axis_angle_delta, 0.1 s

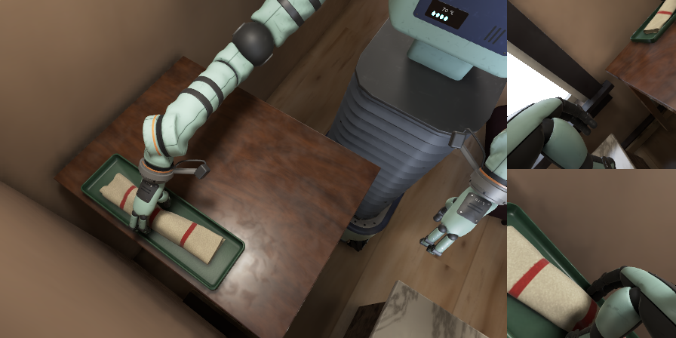R 679 -317 31, 5 0 -100, 100 2 5, 53, tips 12 6 105, 18 72 105, 3 72 105. L 419 146 130, 0 0 -100, -100 -1 0, 42, tips 13 -12 104, 18 -67 105, 3 -67 105. Base. Camera 742 -34 703, -37 -24 -90, -58 82 2

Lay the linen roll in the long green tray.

right position: 0.0 0.0 1.1; gripper: 5.3; thumb: 0.0 0.0 -0.1; index: 0.0 0.0 0.0; middle: 0.0 0.0 0.0
left position: 0.0 0.0 0.0; gripper: 4.3; thumb: 0.0 0.0 0.0; index: 0.0 0.0 0.0; middle: 0.0 0.0 0.0
base: 0.0 0.0 0.0
